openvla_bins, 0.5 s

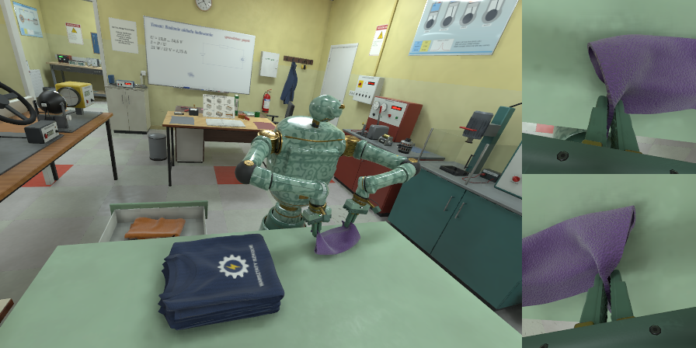R 237 254 997, 6 91 41, -92 21 -33, 6. L 408 236 1088, -29 91 31, -89 -14 -43, 7. Base. Camera 1459, 13 -90 -41

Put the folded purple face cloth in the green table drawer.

133 103 107 133 133 133 10 136 106 99 133 134 128 15 128 128 128
